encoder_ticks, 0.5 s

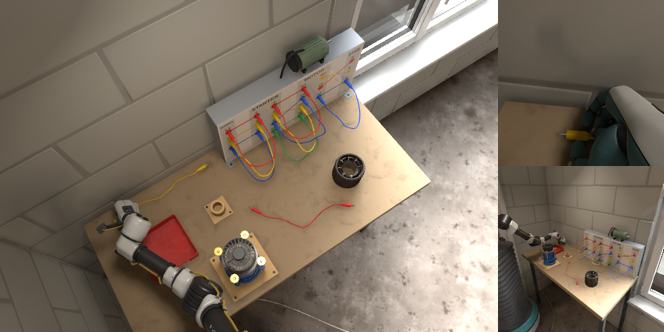R joints 32 25 51 8 -43 58, 611 -504 11, 38 24 -89, 53 -85 0, 11, tips 18 29 106, 17 66 107, 6 43 75, -10 41 66, -21 39 60. Torso joints 422. Base. Camera -15 -273 1418, 15 -36 -92, -96 -28 -5
2416,2328,2632,2143,1562,2706,11,18,29,106,17,66,107,6,43,75,-10,41,66,-21,39,60,422,0,0,2048

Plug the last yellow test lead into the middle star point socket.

2435,2316,2568,2131,1606,2699,11,17,28,107,17,66,107,6,43,75,-10,41,67,-21,39,59,422,0,0,2048
